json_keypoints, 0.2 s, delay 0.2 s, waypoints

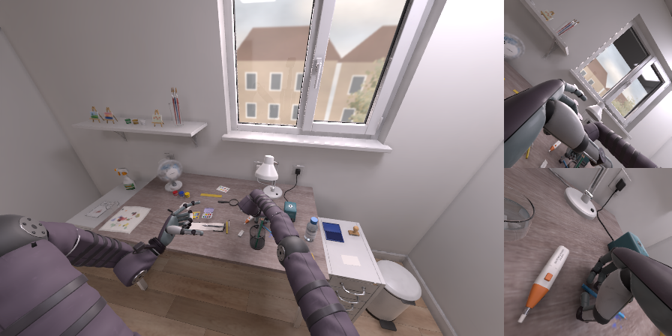R 742 92 -1, -7 -6 -100, 81 -58 -3, 8, tips 16 25 121, 16 60 123, 6 35 80, -9 32 70, -22 32 62. L 469 306 316, 47 -88 9, -85 -48 -23, 82, tips 15 25 137, 15 -109 141, 7 -35 80, -9 -32 70, -22 -32 63. Camera 62 20 814, 84 16 -52, 19 -98 0
{"right": {"points": [750.5, 99.1, 118.1, 730.6, 100.5, -1.1, 753.2, 84.4, -1.8], "thumb": [15.6, 24.6, 121.3], "index": [16.3, 59.8, 122.8], "middle": [6.4, 34.9, 79.7], "ring": [-8.9, 32.3, 70.1], "little": [-22.4, 31.9, 62.2]}, "left": {"points": [412.9, 411.3, 304.5, 425.9, 281.6, 304.0, 512.3, 330.1, 327.5], "thumb": [15.1, 24.7, 137.3], "index": [14.9, -109.5, 140.5], "middle": [6.7, -34.9, 80.1], "ring": [-8.6, -32.0, 70.3], "little": [-22.0, -31.6, 62.8]}}

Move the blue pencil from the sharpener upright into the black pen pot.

{"right": {"points": [750.5, 98.3, 115.6, 730.7, 100.5, -3.5, 753.3, 84.3, -4.3], "thumb": [15.6, 24.5, 121.2], "index": [15.5, 60.0, 123.0], "middle": [6.4, 35.3, 79.3], "ring": [-8.9, 32.1, 70.6], "little": [-22.3, 31.9, 62.3]}, "left": {"points": [413.3, 410.9, 304.7, 426.3, 281.2, 304.1, 512.7, 329.7, 327.8], "thumb": [15.1, 24.4, 137.4], "index": [15.5, -109.4, 140.6], "middle": [6.6, -34.6, 79.9], "ring": [-8.6, -32.0, 70.2], "little": [-22.5, -32.1, 62.4]}}
